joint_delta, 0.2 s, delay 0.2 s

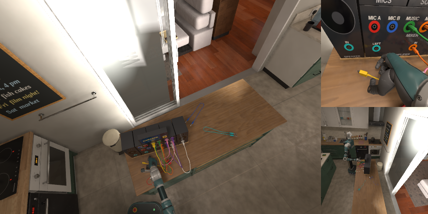R joints 0 40 -22 99 -138 36 -139, 501 -166 876, 9 55 -83, 99 -16 0, 18, tips 17 23 107, 17 71 108, 6 43 74, -10 40 66, -21 39 60. Torso joints 847. Base. Camera 236 -470 2213, 53 11 -84, -2 -99 -14

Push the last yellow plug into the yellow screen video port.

R513454479478454501507501t500500500i499501500m500500500r500500500l500500500 B500500500
